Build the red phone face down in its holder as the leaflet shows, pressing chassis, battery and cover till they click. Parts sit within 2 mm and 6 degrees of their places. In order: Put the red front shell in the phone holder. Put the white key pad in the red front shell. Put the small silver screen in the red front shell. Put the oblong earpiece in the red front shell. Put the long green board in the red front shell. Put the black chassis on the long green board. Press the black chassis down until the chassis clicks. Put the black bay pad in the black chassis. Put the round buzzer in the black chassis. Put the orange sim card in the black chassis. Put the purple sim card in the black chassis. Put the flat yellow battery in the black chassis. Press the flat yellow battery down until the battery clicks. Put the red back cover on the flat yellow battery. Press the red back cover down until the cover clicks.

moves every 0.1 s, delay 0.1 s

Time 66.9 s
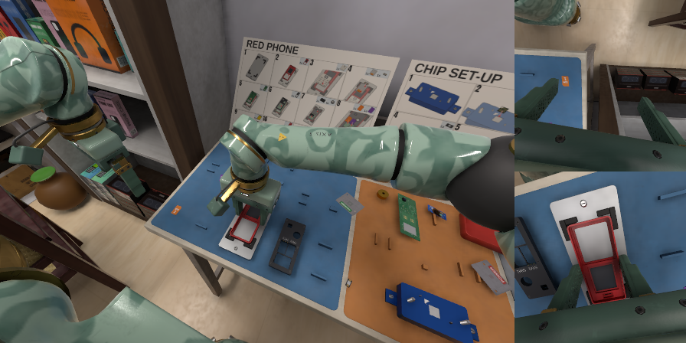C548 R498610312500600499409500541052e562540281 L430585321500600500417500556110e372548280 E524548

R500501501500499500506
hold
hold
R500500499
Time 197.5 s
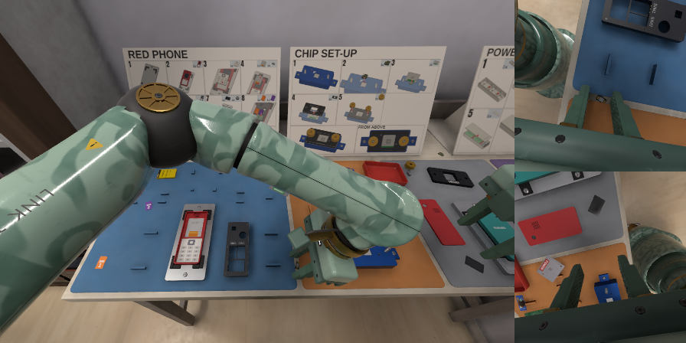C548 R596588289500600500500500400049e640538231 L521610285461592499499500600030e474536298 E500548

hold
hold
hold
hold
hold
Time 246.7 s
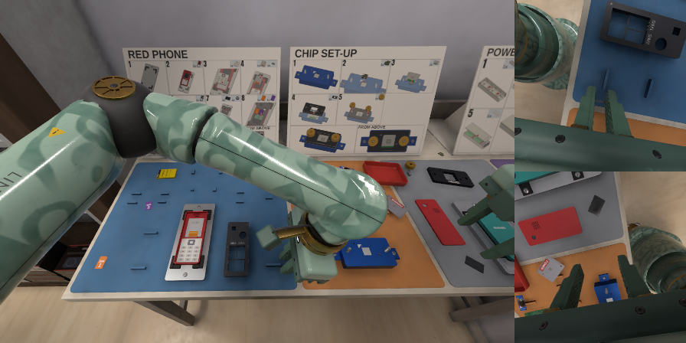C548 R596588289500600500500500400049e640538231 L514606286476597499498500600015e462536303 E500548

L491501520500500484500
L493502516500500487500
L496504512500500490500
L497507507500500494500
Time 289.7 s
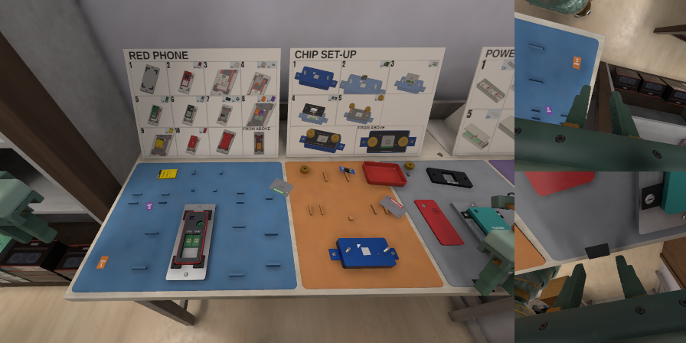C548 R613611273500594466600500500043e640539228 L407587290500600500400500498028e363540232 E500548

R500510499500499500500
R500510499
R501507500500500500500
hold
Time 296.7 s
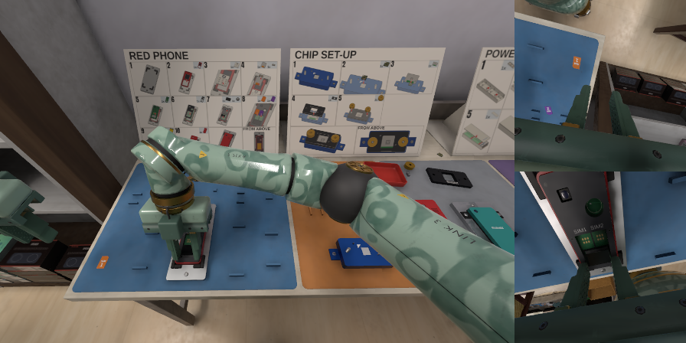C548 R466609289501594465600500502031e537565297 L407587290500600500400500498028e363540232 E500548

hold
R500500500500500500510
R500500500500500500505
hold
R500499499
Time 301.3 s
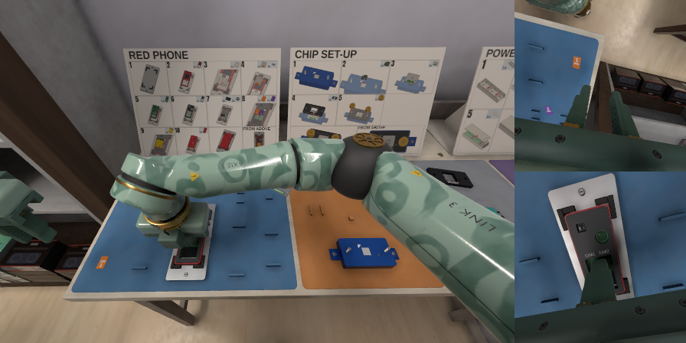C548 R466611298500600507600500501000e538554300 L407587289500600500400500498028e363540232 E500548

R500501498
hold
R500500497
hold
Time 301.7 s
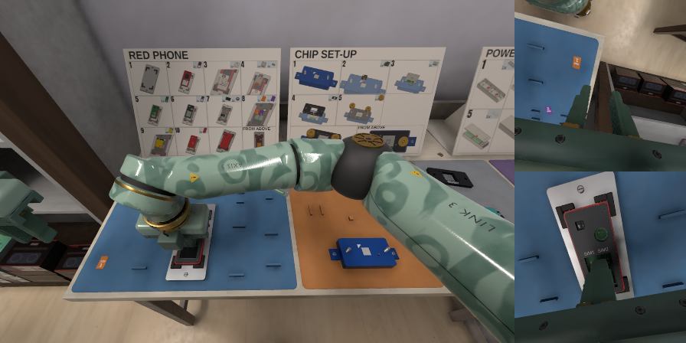C548 R466611297500600507600500501000e538555300 L407587289500600500400500498028e363540232 E500548

hold
hold
R500497500
R500495500500500500513
R500491498499500500500
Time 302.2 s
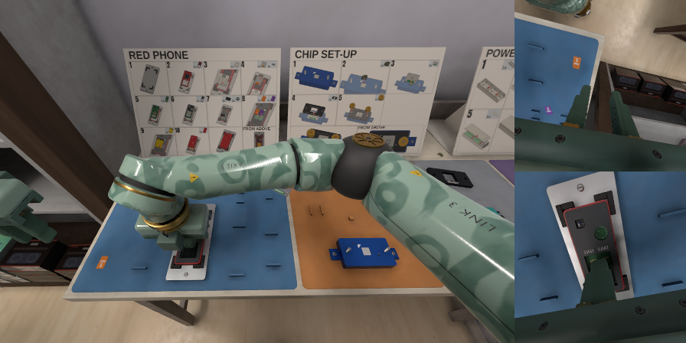C548 R466610297500600507600500501000e538554300 L407587289500600500400500498028e363540232 E500548

R500489495497499500524
R501489492496499500500
R501492491496500500500
R500495494
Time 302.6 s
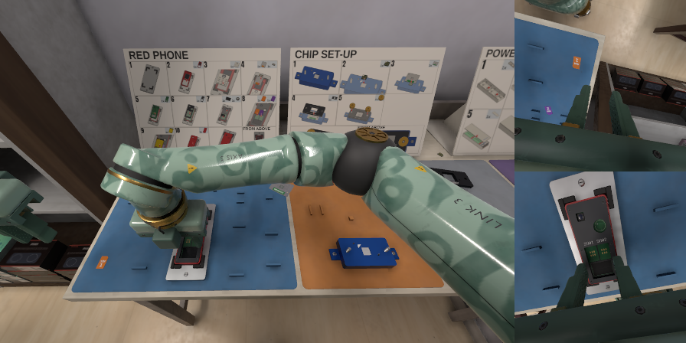C548 R466606295500600503600500502036e538552301 L407587289500600500400500498028e363540232 E500548

R500498497
R500499499499500500500
hold
hold
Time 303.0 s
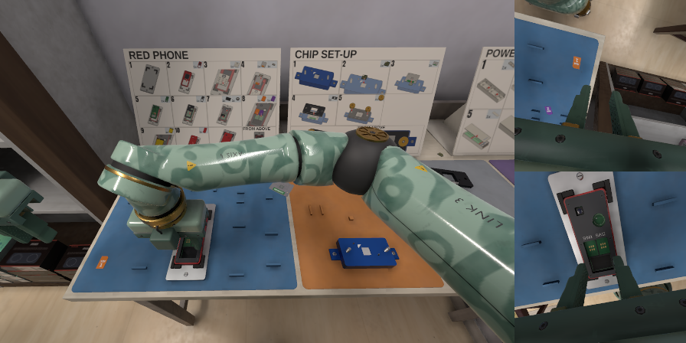C548 R466605293500600501600500502036e538552301 L407587289500600500400500498028e363540232 E500548

R506488500
R514477501
R531479503
R545490504
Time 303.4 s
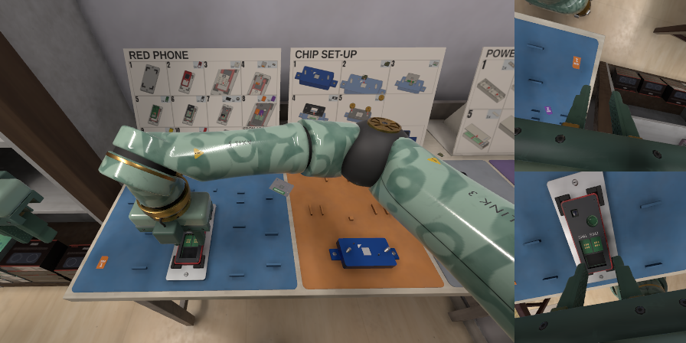C548 R470599294500600501600500502036e540549302 L407587289500600500400500498028e363540232 E500548

R553497505
R554499505
R554500505e554503500
R554500505500501499500
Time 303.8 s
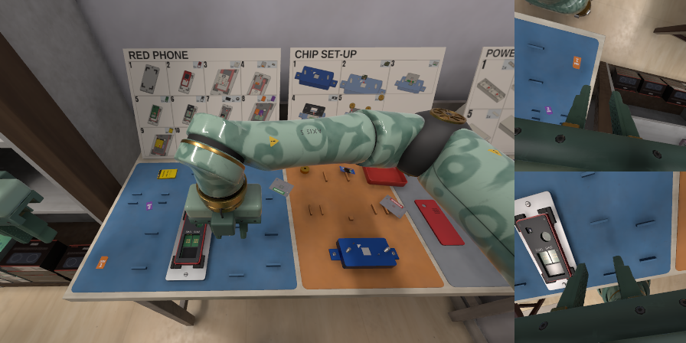C548 R491598296499600501600501502036e561548305 L407587289500600500400500498028e363540232 E500548

R555500505
R555500505
R555501506
R554501506500500499497
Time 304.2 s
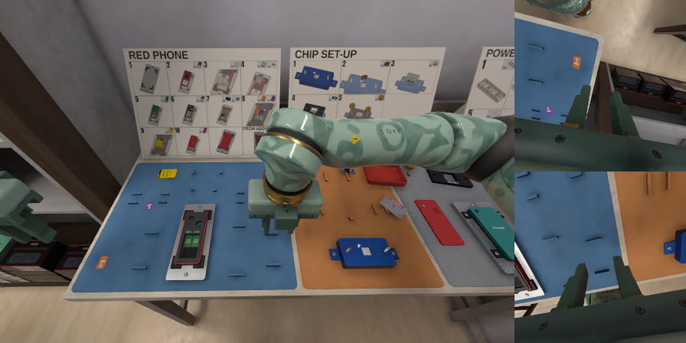C548 R514598298499600501600501501036e584548302 L407587289500600500400500498028e363540232 E500548

R554500506
R554500507
R554500507
R554500507
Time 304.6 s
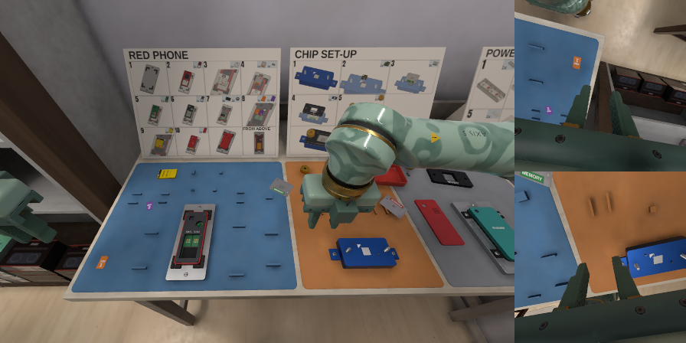C548 R537598301500600501600500501033e606546292 L407587289500600500400500498028e363540232 E500548

R554500505
R554500504
R554500502
R554500500
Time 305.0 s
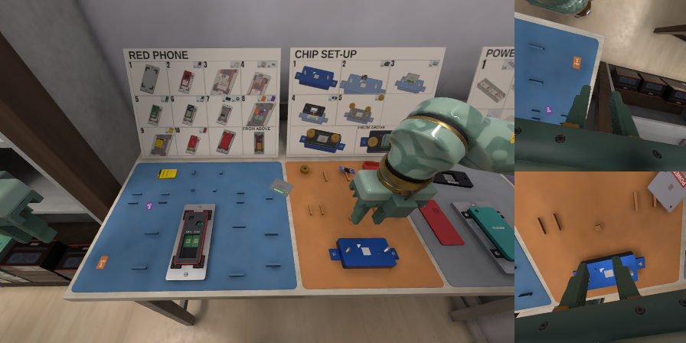C548 R560598303500600501600500501033e624543275 L407587289500600500400500498028e363540232 E500548

R553500497
R553500494
R554500493
R553500492500501500500
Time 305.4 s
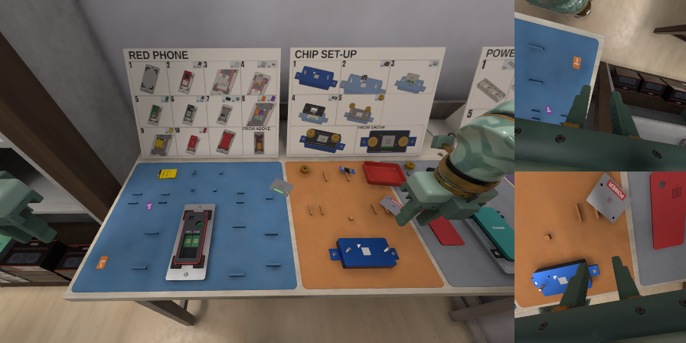C548 R583598302500600501600500501033e635542255 L407587289500600500400500498028e363540232 E500548

R553499492
R553499493
R553500493
R553500493
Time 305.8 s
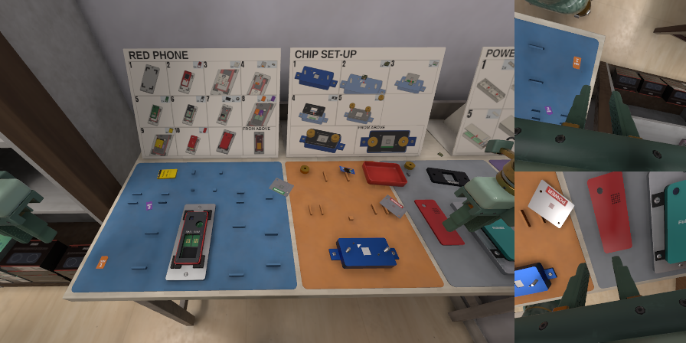C548 R606598298499600501600501500033e640540236 L407587289500600500400500498028e363540232 E500548

R553499493
R553499494
R553500494
R553500494
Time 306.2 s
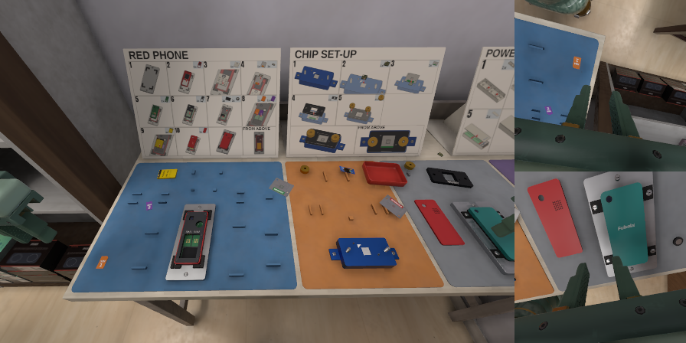C548 R628598295499600500600501500033e640539225 L407587289500600500400500498028e363540232 E500548

R553500494e500501492
R552501494e500503497
R548507495
R542514496
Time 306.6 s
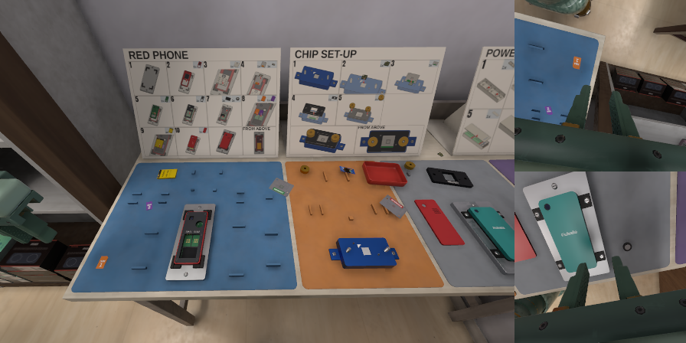C548 R651598292499600500600501500033e640538221 L407586289500600500400500498028e363540232 E500548

R526519498
R511519500
R502513500
hold
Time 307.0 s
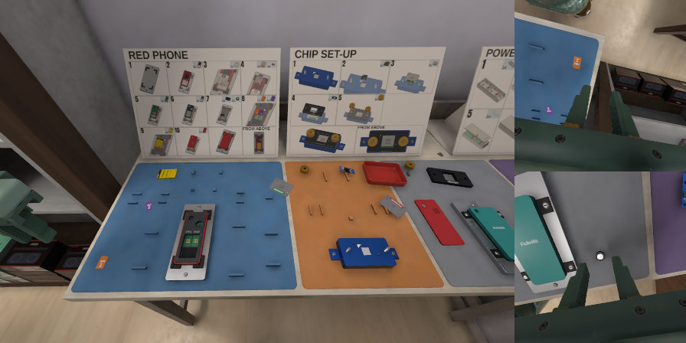C548 R660606291500600500600500500033e640539223 L407586289500600500400500498028e363540232 E500548

hold
hold
R500508500500500500491
R500517500
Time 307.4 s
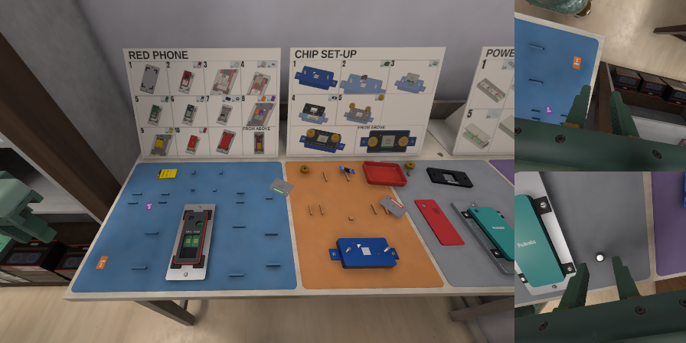C548 R660606291500600500600500500033e640539223 L407586289500600500400500498028e363540232 E500548

R499519500
R499514499
R500508499
hold
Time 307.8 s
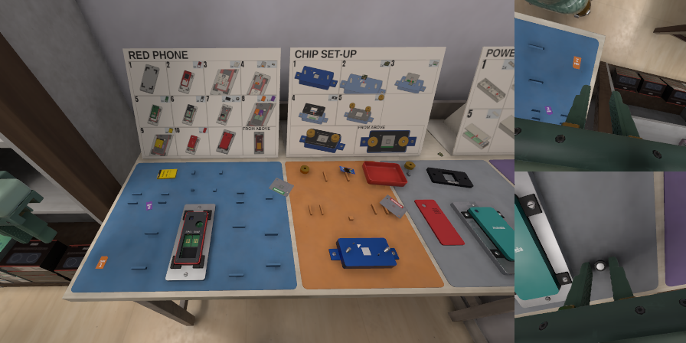C548 R660614291500600500600500500024e640539224 L407586289500600500400500498028e363540232 E500548

hold
hold
R500499500500501500488
hold
R500499500500500500500
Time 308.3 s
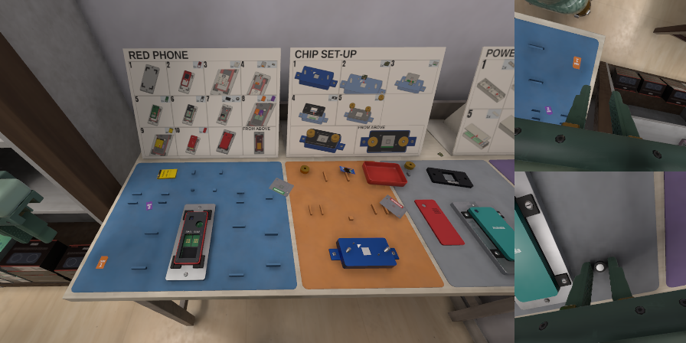C548 R660614291500600500600500499015e640540224 L407586289500600500400500498028e363540232 E500548

hold
R500496500
R500489499
R500485499
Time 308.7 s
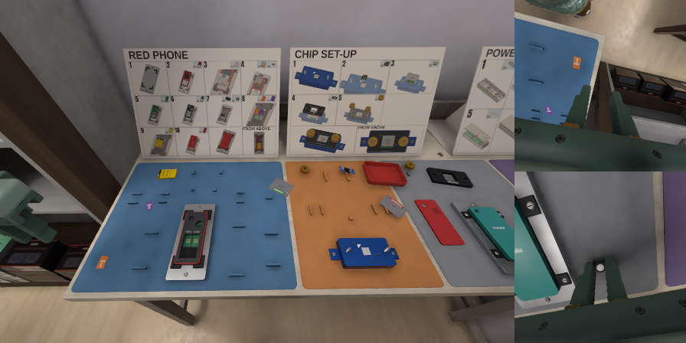C548 R660613291500600500600500500015e640540224 L407586289500600500400500498028e363540232 E500548

R500486499
R500490500
hold
hold
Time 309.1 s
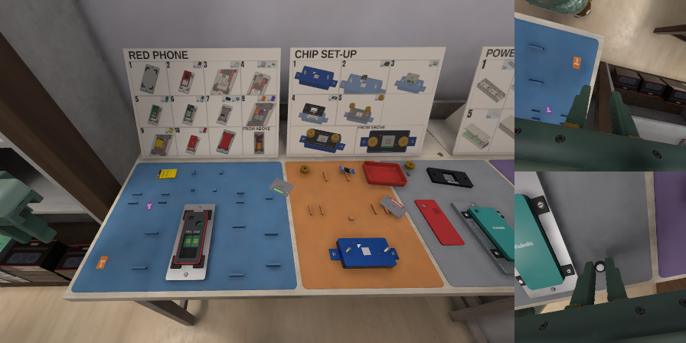C548 R660608291500600500600500500015e640539223 L407586289500600500400500498028e363540232 E500548

hold
R496485500
R489472501
R472473503
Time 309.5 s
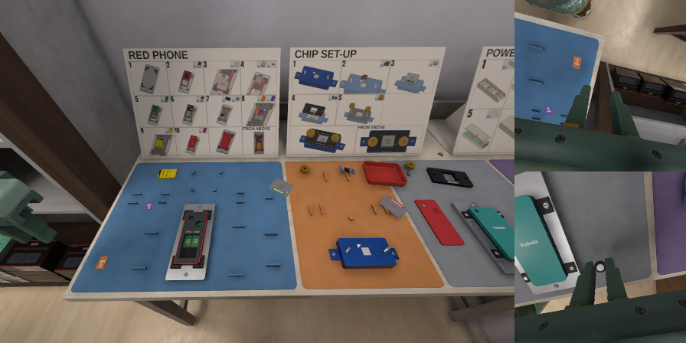C548 R659604291500600500600500500015e640539223 L407586289500600500400500498028e362540232 E500548

R456483506e501503498
R448492508
R445498509500499500500
R444501508
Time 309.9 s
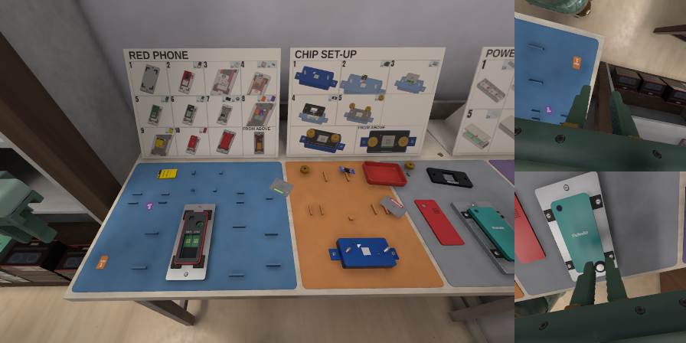C548 R641598295501600500600499500015e640539222 L407587290500600500400500498028e363540232 E500548

R443500508
R443500508
R443500508
R444500507
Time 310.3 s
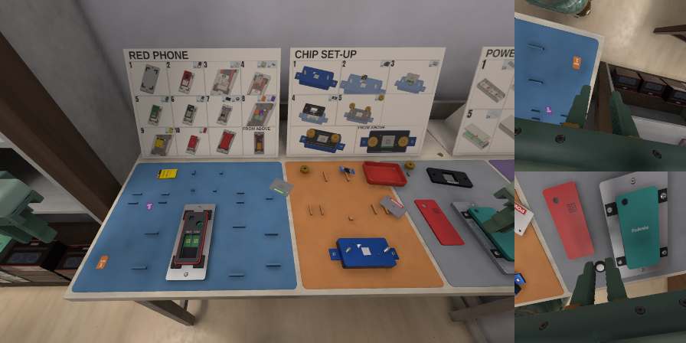C548 R617598298501600501600499500015e640539228 L407587289500600500400500498028e363540232 E500548

R444501507
R444501507
R444500507
R444499506500500500500e487502546
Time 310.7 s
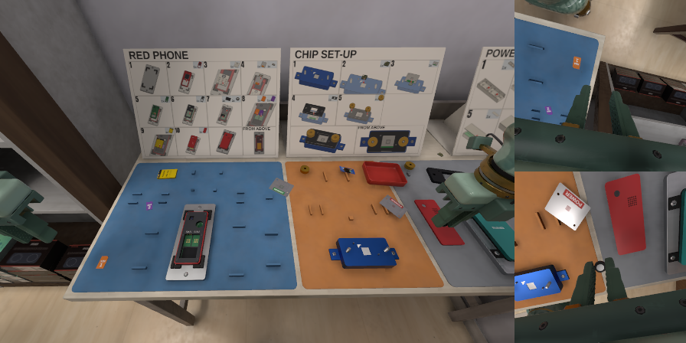C548 R593598302501600501600499500015e639541242 L407587289500600500400500498028e363540232 E500548

R443500506
R444499506
R444500505
R444500506
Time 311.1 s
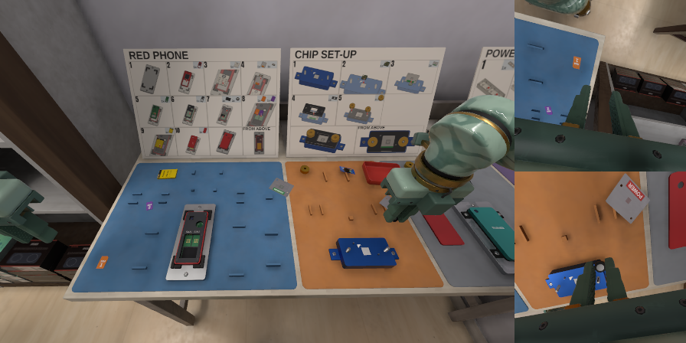C548 R569598305501600501600499500015e631543263 L407587290500600500400500498028e363540232 E500548

R444500506
R444499506
R445499506500499500500
R444500505
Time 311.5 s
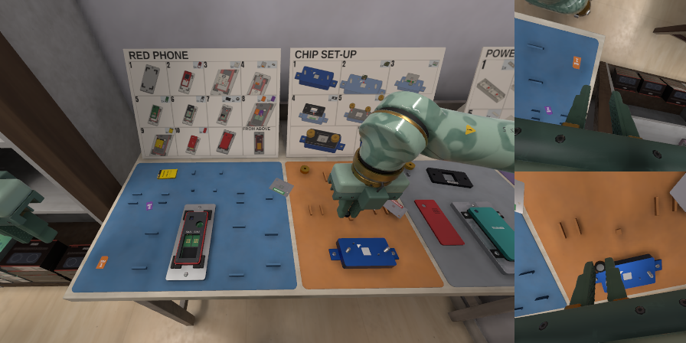C548 R546598307501600501600499500015e616545283 L407587290500600500400500498028e363540232 E500548

R444500503
R444500502
R444499502
R443499500
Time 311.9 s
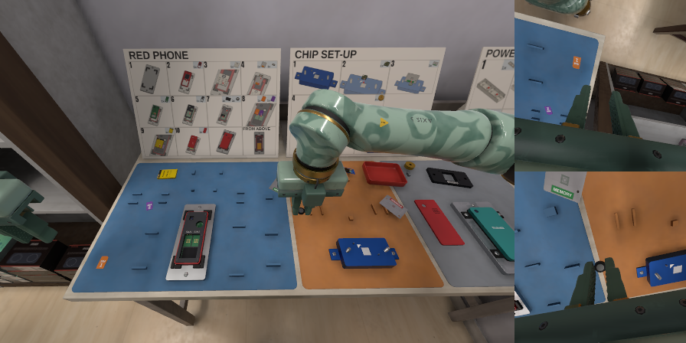C548 R522598309502600501600498501015e595547298 L407587290500600500400500498028e363540232 E500548

R444500499
R444500499
R444499499
R444499499
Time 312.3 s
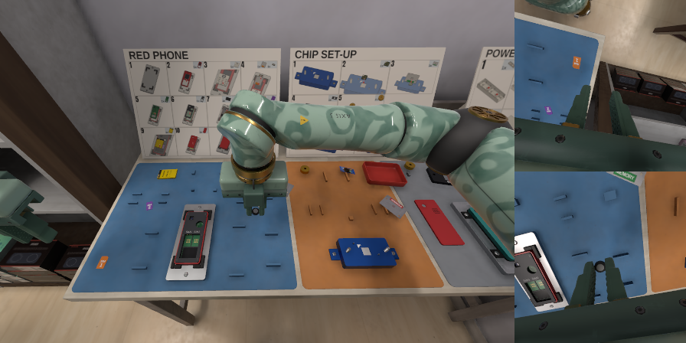C548 R498598308502600500600498501015e572547305 L407587290500600500400500498028e363540232 E500548

R445500499
R447503499
R452508499
R469515500
